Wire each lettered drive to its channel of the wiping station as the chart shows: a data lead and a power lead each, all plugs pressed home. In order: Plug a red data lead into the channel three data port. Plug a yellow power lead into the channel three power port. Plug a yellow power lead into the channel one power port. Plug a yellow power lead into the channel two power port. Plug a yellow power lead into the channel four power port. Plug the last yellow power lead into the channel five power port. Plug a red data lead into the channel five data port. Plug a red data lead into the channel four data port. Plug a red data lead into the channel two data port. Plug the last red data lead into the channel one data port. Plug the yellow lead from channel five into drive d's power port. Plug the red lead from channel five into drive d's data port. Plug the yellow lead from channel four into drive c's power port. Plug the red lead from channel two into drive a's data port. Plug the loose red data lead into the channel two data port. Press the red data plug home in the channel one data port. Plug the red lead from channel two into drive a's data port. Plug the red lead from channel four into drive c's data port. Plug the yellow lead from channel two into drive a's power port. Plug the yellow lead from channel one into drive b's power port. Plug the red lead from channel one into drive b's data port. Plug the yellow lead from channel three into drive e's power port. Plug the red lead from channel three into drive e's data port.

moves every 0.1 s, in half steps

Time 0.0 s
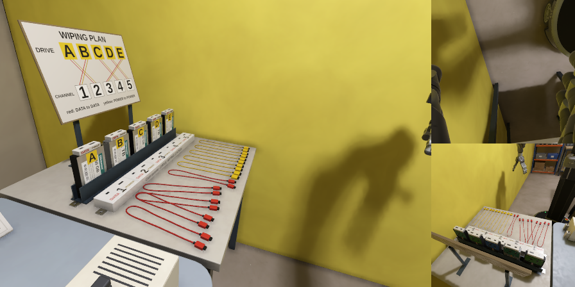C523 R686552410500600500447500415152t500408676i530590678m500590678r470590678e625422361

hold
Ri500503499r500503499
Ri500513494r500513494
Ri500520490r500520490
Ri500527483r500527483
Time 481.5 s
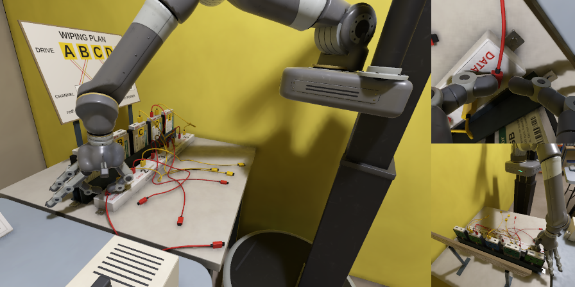C523 R425600381488599510411494456013t500481658i530625657m500517660r470624657e496458395

R513504499500506500500t500494502
R509508501500504500500
R503510501
R500506500t500501500
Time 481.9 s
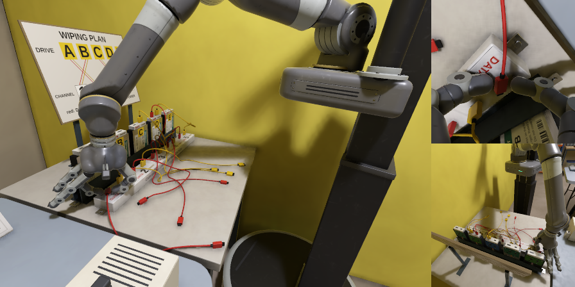C523 R426601381489599510409494458020t500476659i530625657m500519660r470624657e496458394

Rt500503499
hold
Rt500502499
hold
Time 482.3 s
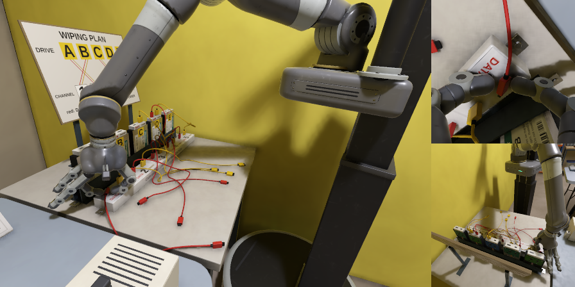C523 R427601380489599510409494458018t500478658i530625657m500519660r470624657e496459394

hold
R500494500
R500488500
R500482500
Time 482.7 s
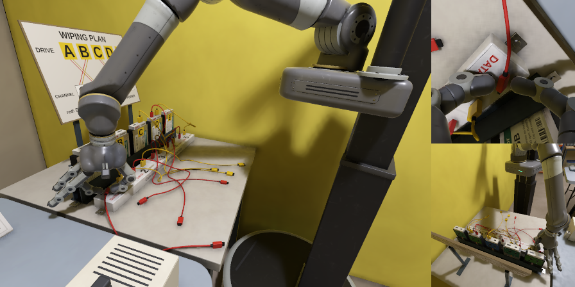C523 R426599380489599510409494458018t500478658i530625657m500519660r470624657e497457394

R497480499t500503500m500498500
R487484494t500503499i500498501m500495498r500499501
R480494488500498500500i500500499m500498500r500501500
R483504489t500503498i500499501m500495498r500499502
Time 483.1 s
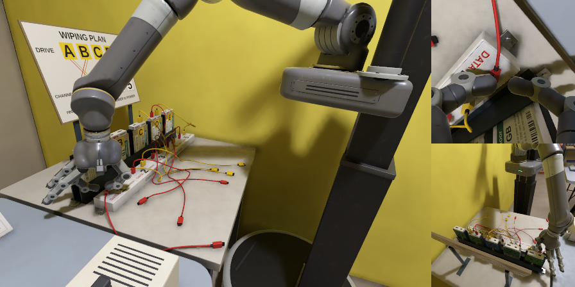C523 R424597379489599510410494458012t500481658i530623658m500516659r470625657e497457394

R492508495500498500500t500499500i500502499m500500501r500501500
R499508498t500500501m500501501
R504506500t500500501
R507506502
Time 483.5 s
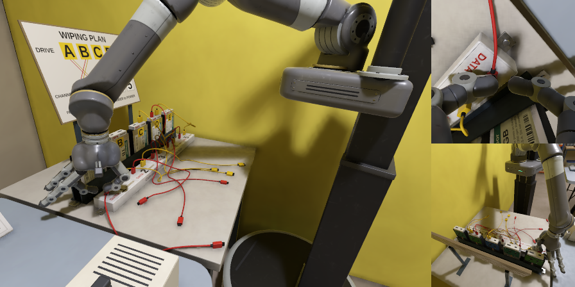C523 R423598378489599510410494457011t500482657i530625657m500516660r470625657e496459394

R510508503
R510510505t500498502
R510512503
R508510503
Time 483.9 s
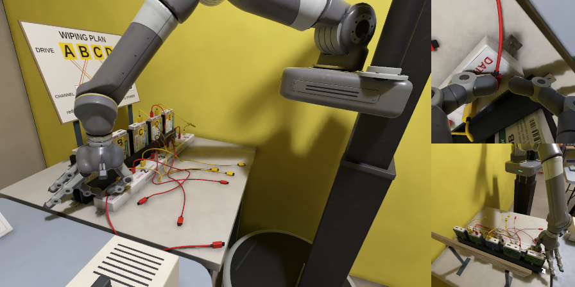C523 R425600379489599510410494457011t500482658i530625657m500516660r470625657e496459394

R509506501
R510508503
R510508503
R509508501
